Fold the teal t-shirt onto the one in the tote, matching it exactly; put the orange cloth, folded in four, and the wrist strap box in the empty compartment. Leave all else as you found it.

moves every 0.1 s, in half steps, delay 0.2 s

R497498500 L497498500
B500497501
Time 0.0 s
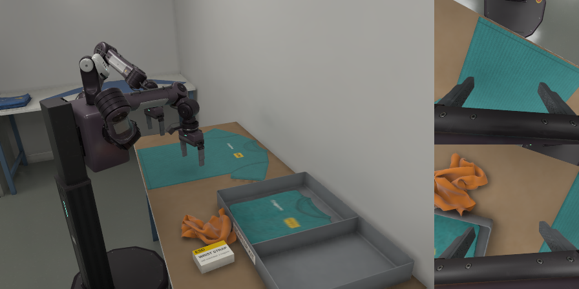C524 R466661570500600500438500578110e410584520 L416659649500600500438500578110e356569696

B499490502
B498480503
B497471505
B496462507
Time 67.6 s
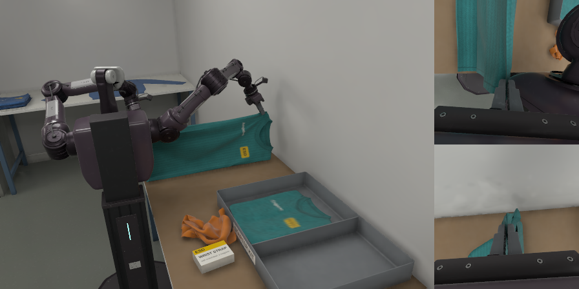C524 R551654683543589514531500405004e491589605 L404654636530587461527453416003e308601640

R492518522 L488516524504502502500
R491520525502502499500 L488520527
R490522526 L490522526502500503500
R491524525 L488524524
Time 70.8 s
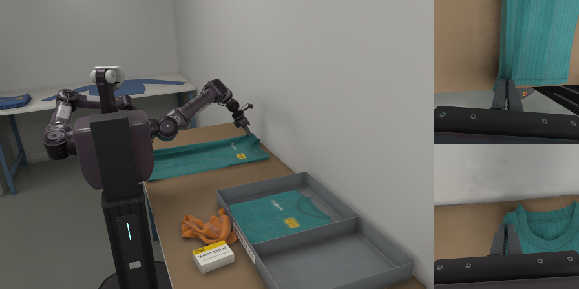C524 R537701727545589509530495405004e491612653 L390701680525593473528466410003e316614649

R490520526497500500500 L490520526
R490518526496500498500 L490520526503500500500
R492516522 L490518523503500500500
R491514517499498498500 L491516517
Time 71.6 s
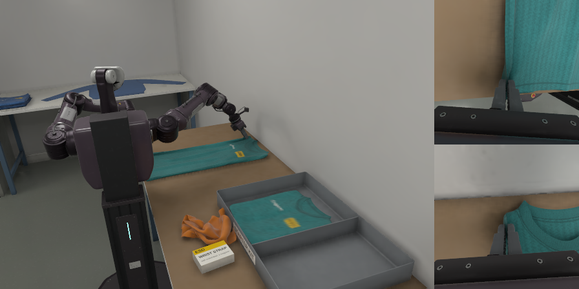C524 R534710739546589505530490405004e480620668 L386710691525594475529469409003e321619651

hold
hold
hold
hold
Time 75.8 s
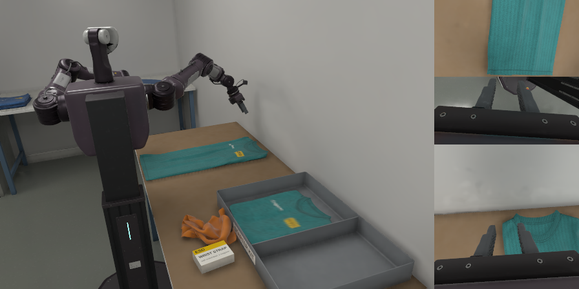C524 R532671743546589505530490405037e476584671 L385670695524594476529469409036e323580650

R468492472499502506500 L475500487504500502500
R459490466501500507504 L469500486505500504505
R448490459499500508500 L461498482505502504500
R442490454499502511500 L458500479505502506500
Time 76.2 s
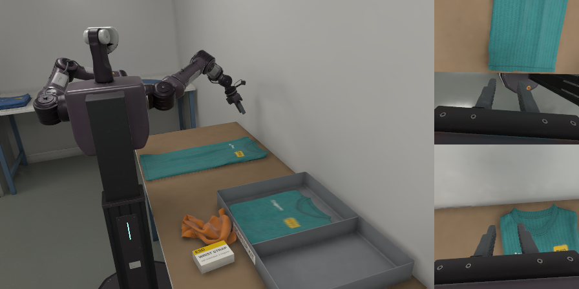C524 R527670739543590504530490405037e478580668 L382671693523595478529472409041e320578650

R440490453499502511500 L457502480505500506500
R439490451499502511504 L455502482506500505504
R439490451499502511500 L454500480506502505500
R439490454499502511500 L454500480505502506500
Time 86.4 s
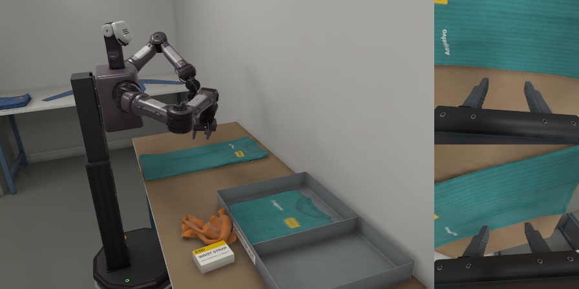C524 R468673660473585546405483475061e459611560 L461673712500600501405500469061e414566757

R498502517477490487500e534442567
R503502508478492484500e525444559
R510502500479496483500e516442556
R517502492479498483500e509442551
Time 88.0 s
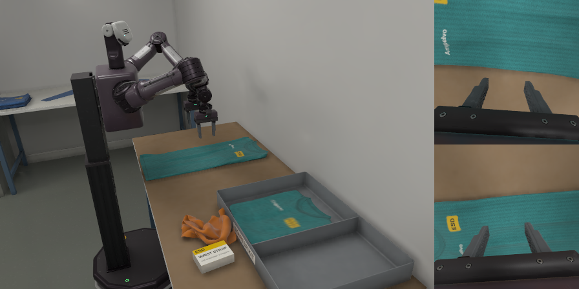C524 R477673661500600500405500469061e468575593 L460673712500600501405500469061e414566758

hold
R498500497
hold
R499500498
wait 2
R497506500 L497506500
R497516500 L499516498
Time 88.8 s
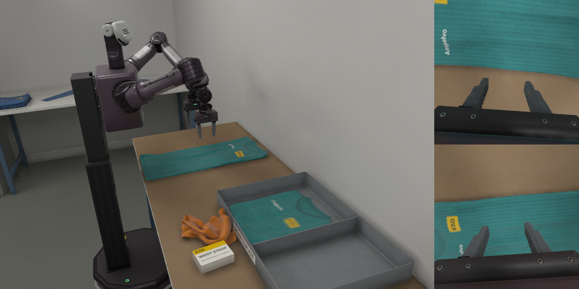C524 R478673661500600500405500469061e468575592 L461673712500600501405500469061e414566758

R499526498 L500524500
R499532498 L502532499
R499540498 L500540497e520536502
R499546498 L500546497e522548508
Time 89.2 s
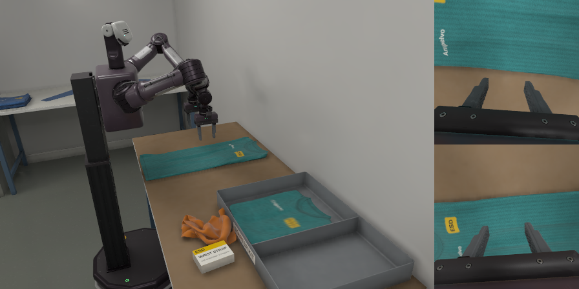C524 R478676661500600500405500469061e469577593 L461676712500600501405500469061e415568757

R499548498 L499550498
R498548501 L500550500
R497550500 L499548498
R499548498 L499548498
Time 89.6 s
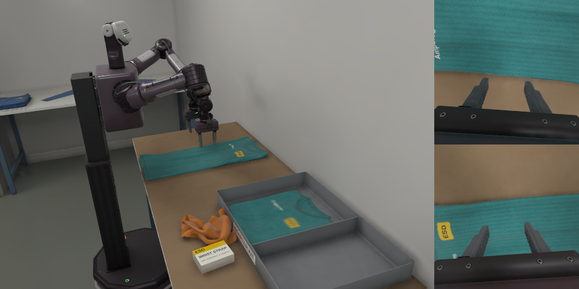C524 R478686660500600500405500469061e471582595 L461686711500600501405500469061e420576758

R499548498e507522515 L499548498
R499550498 L499548498e514542499
R497550500 L498548501e511554507
R498548501 L497548500e511548501
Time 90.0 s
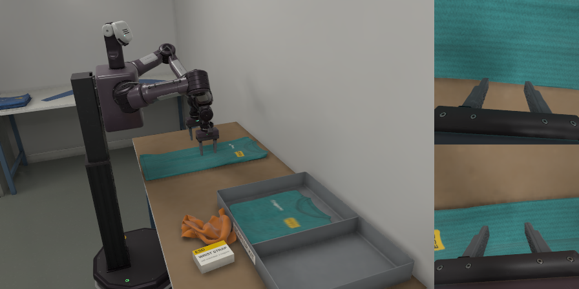C524 R478698660500600500405500469061e473588598 L461698711500600501405500469061e423583757

R497542500 L497542500e511532494
R499534498 L497536500
R499524498 L499526498
R497518500 L499518498e501522504
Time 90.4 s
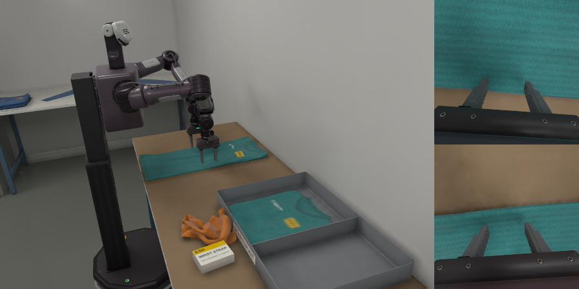C524 R478709660500600500405500469061e474594601 L461708711500600501405500469061e426592757

R497508500 L497508500
R497502500
R497498500500502500497
R499498498500502500496 L499498498
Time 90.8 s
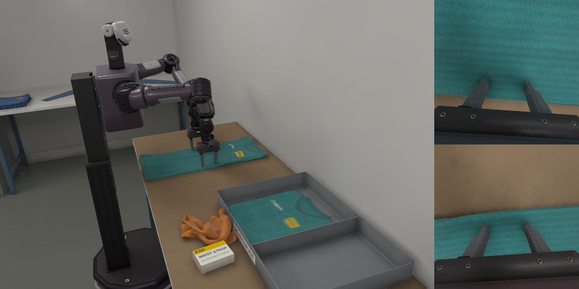C524 R478713660500600500405500469061e474597602 L461713711500600501405500469061e426596757

R499498498502500499509
hold
hold
hold
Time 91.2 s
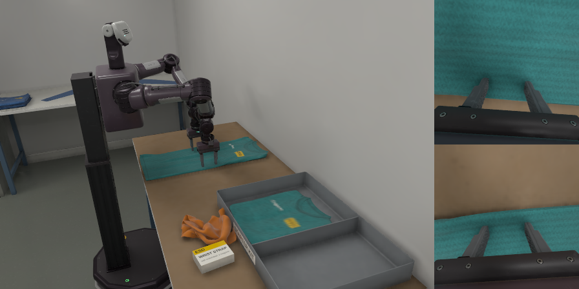C524 R478713660500600500405500470061e474597602 L461713711500600501405500469061e426596757

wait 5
L499498498
hold
hold
L499500498
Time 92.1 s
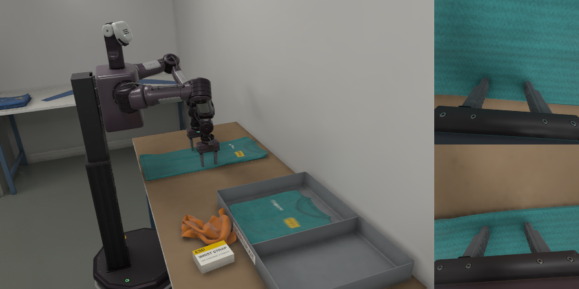C524 R478713660500600500405500470060e474597602 L462713711500600501405500469061e426596757

hold
R497500500
R497502500 L497500500
R497504500 L497502500
R499504498 L497504500
R500504500 L497504500500500500497
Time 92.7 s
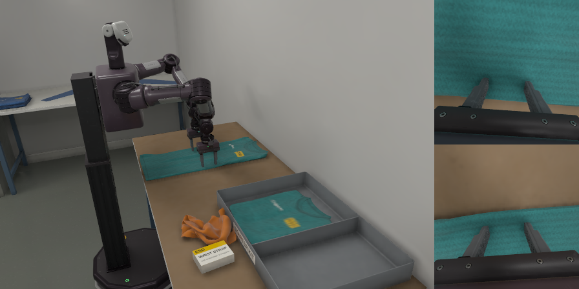C524 R478713660500600501405500470060e474597602 L462713711500600501405500469061e426596757

L498502501500500500496
L498500501500500500509
R497502500 L497500500
L499502498
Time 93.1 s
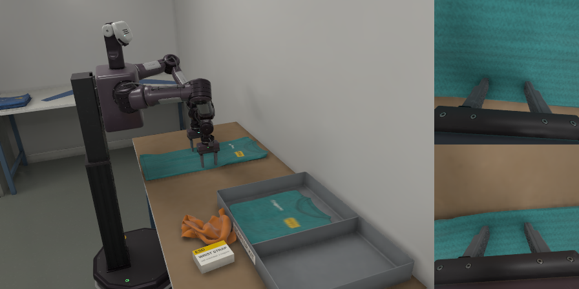C524 R478714660500600500405500470059e475598602 L462714711500600501405500469061e427597757

hold
L500502500
R499504498
R499504498500500500490 L497502500499500498490
hold
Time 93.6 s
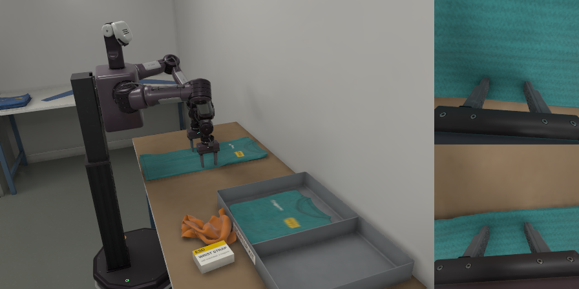C524 R478714660500600500405500470059e475598602 L462714711500600501405500469060e427597756

hold
hold
L500504500
hold
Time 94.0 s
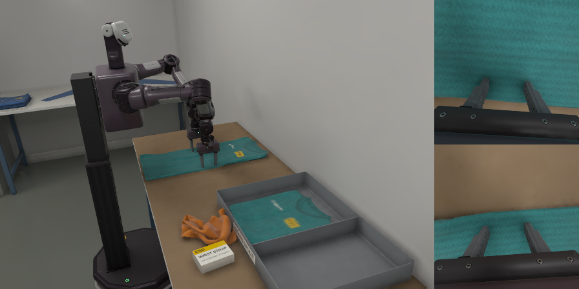C524 R478714660500600500405500470059e475598602 L461714711500600500405500469053e426597757

R498504501500500500490 L500502500500500500490
hold
R499504498 L498502501500500500497
R499502498
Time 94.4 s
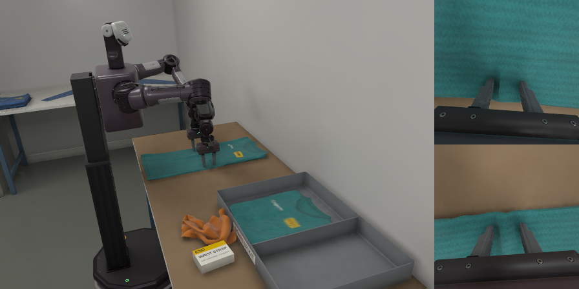C524 R478714660500600501405500470041e475598602 L462714711500600500405500469041e426597757

R499502498500500500490 L497502500500500500490
L497504500500500500490
R499504498500500500497
L497502500
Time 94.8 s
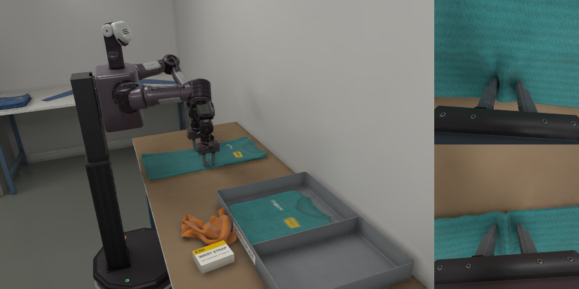C524 R478714660500600501405500469031e475598602 L462714711500600500405500469029e426597757

R499502498498500501490 L498502501500500500490
hold
hold
hold
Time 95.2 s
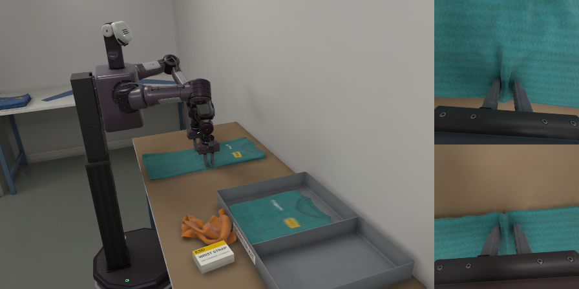C524 R478714660500600500405500469020e475598602 L462714711500600500405500469020e426597757

R497504500499500498490 L498504501502500499490
hold
R496506498500500500500 L497502500
hold
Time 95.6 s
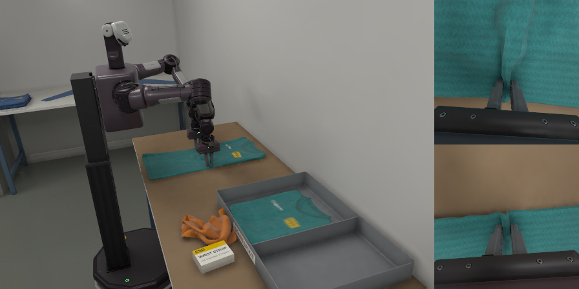C524 R478714661500600500405500469012e475598603 L462714711500600500405500469011e426597757

R498506497500500500494 L497504500500500500495
R498504497500500500494 L497504500500500500495
hold
hold
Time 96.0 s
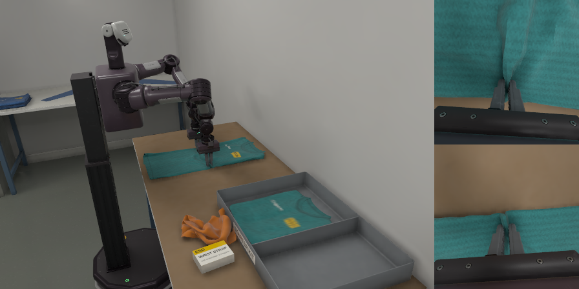C524 R478714661501600500405501469008e475598602 L462714711501600500405501469006e427597757

L496502501
L496502501498500501490
hold
L496504501501500502500
hold
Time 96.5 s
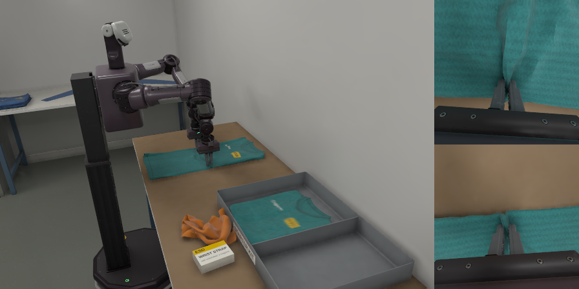C524 R478714660501600500405501469008e475598602 L462714711501600500405500469006e426597757

hold
hold
R496506498
hold
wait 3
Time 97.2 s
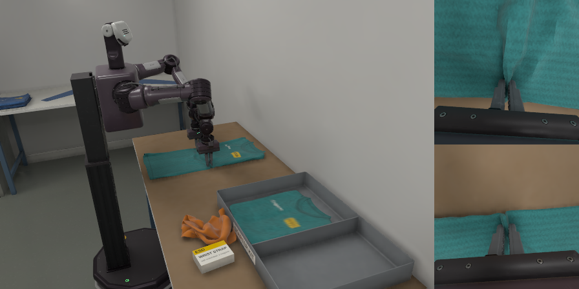C524 R478714661501600500405501469008e475598602 L462714711500600500405500469005e427598757

hold
hold
R496504498
hold
hold
L496502501
R496506498
hold
L497504500
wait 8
L496502501
hold
hold
L496504501
R498504497
hold
R496506498
hold
hold
hold
hold
hold
hold
L496502501
hold
L497504500
hold
hold
hold
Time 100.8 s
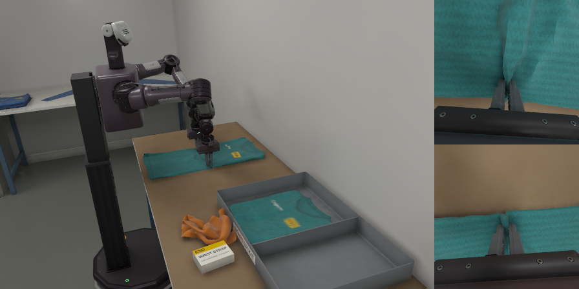C524 R478714660501600500405501469008e475598602 L462714711500600500405500469005e427598757

hold
L496502501
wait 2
R496502498
R496500498e501514494 L496500501
R497498500e501516492 L496496501
R499496498e501510494 L497494500
R502492499e500504497 L500492500
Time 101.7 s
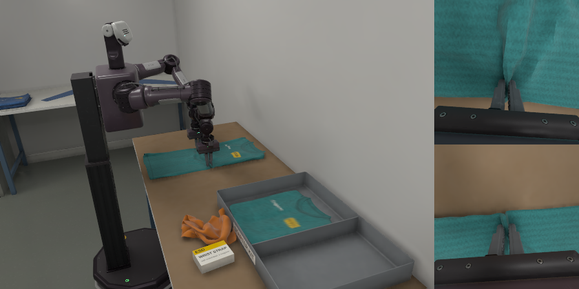C524 R478713660500600500405500469007e475599601 L462714711500600500405500469005e426597757

R503490500 L501490502
L501492502
L500496500
hold
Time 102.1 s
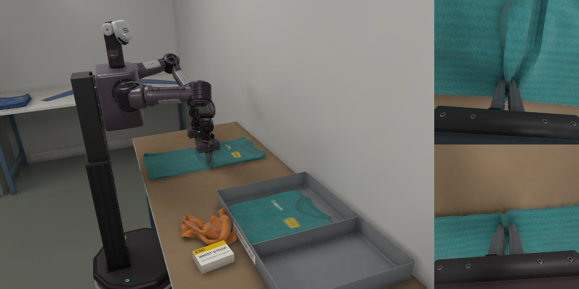C524 R478712660500600500405500469007e475599600 L462712711500600500405500469005e427596757

R500498500
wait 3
R503494500 L504494502500500497500
R510486503502500499500 L511486504
R518478506502500496500 L518478506500500497500
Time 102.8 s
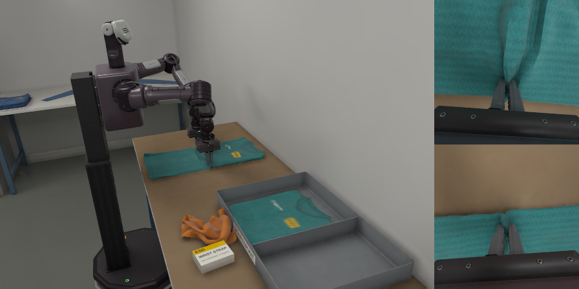C524 R479712661500600500405500469007e475599600 L462712711500600500405500469005e426596757

R523472507 L522472508502500496500
R527466509501500494500 L527464509502500493500
R531462511502500493500 L531460511502502493500
R534458511502500493500 L533458513502502493500
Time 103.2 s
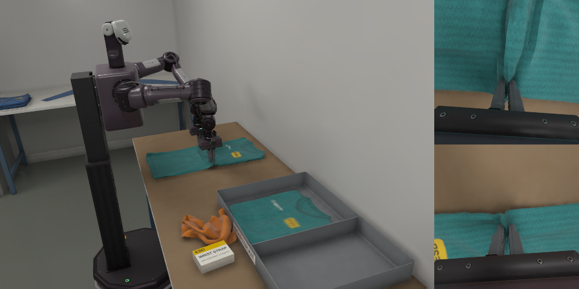C524 R483708662502600501405502469007e474597600 L466708713502600501405502469005e426593757

R535458509502500493500 L534458511502500493500
R533456510502500493500 L534456511502500493500
R533458510501500494500 L533456513502500493500
R533456510501500494500e497478510 L533456513502500493500
